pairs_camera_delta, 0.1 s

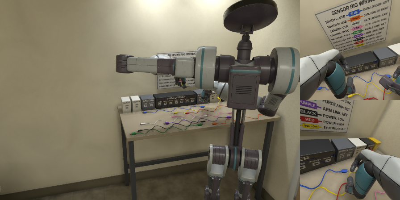R 450 16 2005, -19 85 49, 59 -30 75, 9, tips 24 37 133, 26 79 135, 9 54 93. L 257 -100 1917, 25 86 44, 40 32 -86, 11, tips 24 -36 134, 26 -81 135, 8 -54 93. Base. Camera 817, -2 -93 -36

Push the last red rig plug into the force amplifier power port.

R: position x=-17 y=+2 z=-11 rotation rx=-0.5 ry=-9.0 rz=-3.0 grip=-1 thumb thumb_x=+0 thumb_y=+1 thumb_z=+0 index index_x=+0 index_y=+0 index_z=+0 middle middle_x=+0 middle_y=+0 middle_z=+0 | L: position x=-1 y=+0 z=+0 grip=+1 thumb thumb_x=+0 thumb_y=+1 thumb_z=+0 index index_x=+0 index_y=+0 index_z=+0 middle middle_x=+0 middle_y=+1 middle_z=+0 | base forward=+0 left=+0 turn_left=+0.0
